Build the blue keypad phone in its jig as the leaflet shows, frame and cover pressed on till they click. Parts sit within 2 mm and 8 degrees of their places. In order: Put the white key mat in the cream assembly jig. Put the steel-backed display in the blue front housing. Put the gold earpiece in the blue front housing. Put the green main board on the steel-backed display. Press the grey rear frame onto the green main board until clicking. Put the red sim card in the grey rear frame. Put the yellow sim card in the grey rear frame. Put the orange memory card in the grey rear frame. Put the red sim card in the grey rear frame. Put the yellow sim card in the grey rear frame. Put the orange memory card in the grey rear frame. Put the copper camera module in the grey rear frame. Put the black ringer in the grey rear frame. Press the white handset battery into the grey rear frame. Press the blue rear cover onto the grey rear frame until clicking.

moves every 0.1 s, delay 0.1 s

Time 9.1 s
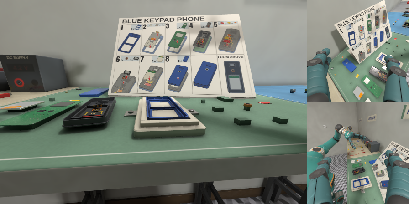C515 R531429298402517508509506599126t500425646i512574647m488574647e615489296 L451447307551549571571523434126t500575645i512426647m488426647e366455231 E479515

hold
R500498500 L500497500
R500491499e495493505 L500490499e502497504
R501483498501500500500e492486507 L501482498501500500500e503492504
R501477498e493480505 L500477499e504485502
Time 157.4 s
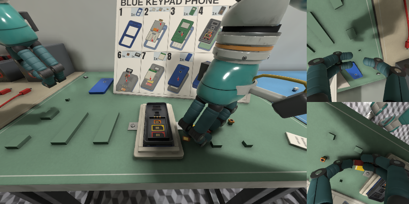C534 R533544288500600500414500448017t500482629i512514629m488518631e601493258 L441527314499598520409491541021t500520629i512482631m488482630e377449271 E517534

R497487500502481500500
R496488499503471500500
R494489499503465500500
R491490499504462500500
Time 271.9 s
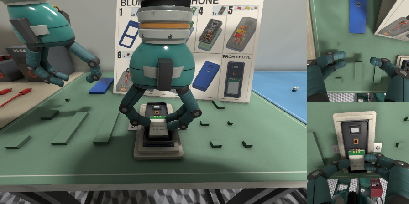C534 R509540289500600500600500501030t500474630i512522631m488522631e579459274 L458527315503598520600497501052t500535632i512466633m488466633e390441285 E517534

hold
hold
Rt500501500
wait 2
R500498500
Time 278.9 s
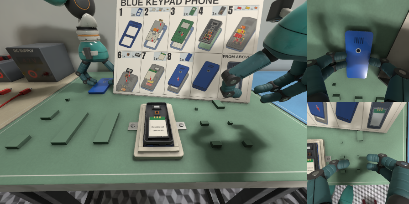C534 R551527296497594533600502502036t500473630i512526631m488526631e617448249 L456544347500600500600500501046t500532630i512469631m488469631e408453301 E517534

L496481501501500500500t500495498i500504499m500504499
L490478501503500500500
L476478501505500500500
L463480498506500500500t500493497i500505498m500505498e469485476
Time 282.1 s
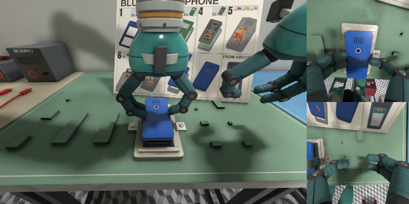C534 R551527296498594533600502502036t500473630i512526631m488526631e617448249 L508537296500600500600500503046t500532630i512469631m488469631e441448309 E517534

hold
L500500500
hold
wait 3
L500502500
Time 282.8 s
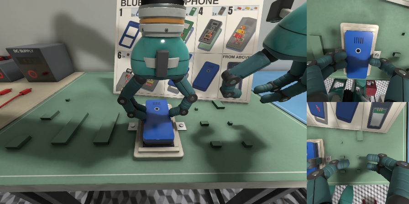C534 R551527296497594533600502502036t500473630i512526631m488526631e617448249 L508538296499600499600501503046t500532630i512469631m488469631e442449309 E517534

L500503500
L500504500
L500504500
L500506500
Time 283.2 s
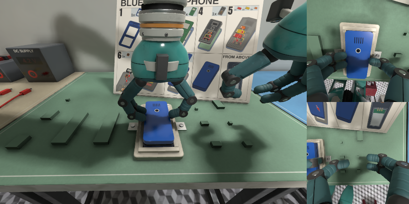C534 R551527296497594533600502502036t500473630i512526631m488526631e617448249 L508539296499600499600501503046t500532630i512469631m488469631e442450309 E517534

L500508500
L499511500
L499513500
L499513500
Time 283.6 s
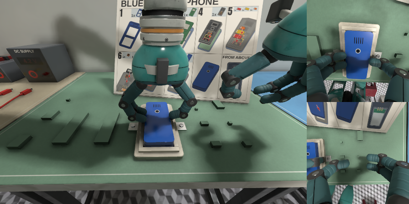C534 R551528296497594533600502502036t500473630i512526631m488526631e617448249 L508540296500600500600500503047t500532629i512468629m488468629e442451309 E517534

L499514501
hold
Lt500494500i500506501m500506501
L499509500t500495500i500505501m500505501
L499505500t500497501i500504502m500504502
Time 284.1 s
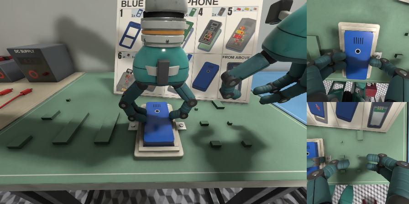C534 R551528296497595533600502502036t500473630i512526631m488526631e617448249 L508541296499600500600501503047t500532628i512468628m488468628e443451310 E517534

L499502500
L499500500
L499500501
hold
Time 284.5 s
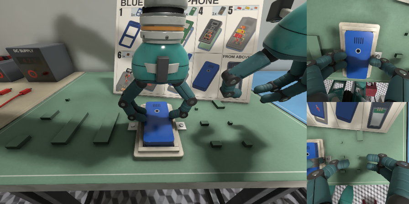C534 R551527296497594533600502502036t500473630i512526631m488526631e617448249 L508540296499600499600501503047t500532629i512469630m488469630e442450309 E517534

L500501500
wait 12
L500504500
L500507500
L500510500
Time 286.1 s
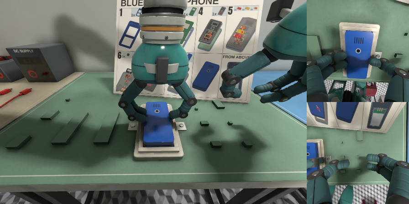C534 R551527296498594533600502502036t500473630i512526631m488526631e617448249 L508540296499600499600501503047t500532630i512469630m488469631e442450309 E517534

L500513500
L499514500
L499514500
L499514500
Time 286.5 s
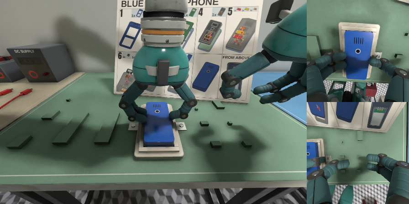C534 R551528296498594533600502502036t500473630i512526631m488526631e617448249 L508541296499600500600501503047t500532628i512468629m488468629e443451310 E517534

L499513500
L499510500
L499506500
L499502500
L499500500
